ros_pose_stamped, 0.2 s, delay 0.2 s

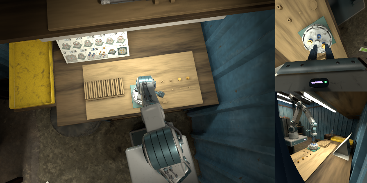R 447 47 142, -2 0 -100, -87 49 2, 24. Base. Camera 284 122 1128, 18 -5 -98, -23 -97 0
pose: {position: {x: 0.4468, y: 0.0474, z: 0.1416}, orientation: {x: 0.503, y: -0.864, z: -0.008, w: 0.010}}
gripper: {position: 0.0242}
base: {forward: 0.0000, left: 0.0000, turn_left: 0.000}

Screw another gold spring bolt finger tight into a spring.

pose: {position: {x: 0.4594, y: -0.0069, z: 0.1436}, orientation: {x: 0.810, y: -0.587, z: -0.009, w: 0.007}}
